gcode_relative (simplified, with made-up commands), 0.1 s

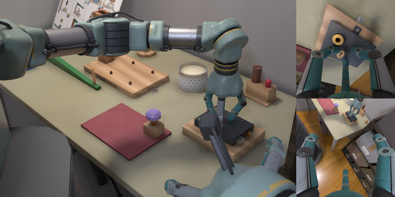R 428 -107 1062, 20 74 -65, 95 -30 -6, 142, tips 0 -82 147, 71 41 147, -71 41 147. L 574 399 803, 1 0 -100, 100 7 1, 33, tips 0 25 147, 21 -12 146, -21 -12 146. Base. Camera 285 -449 1448, 9 83 -55, 99 -13 -4

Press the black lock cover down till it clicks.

T1 G91 G1 X-0.2 Y-0.5 Z0.0
T2 G91 G1 X-0.1 Y-0.2 Z-2.6 A0.0 B0.0 C0.0 S34.3
T2 M100 (index) 1.0 -0.2 -0.2
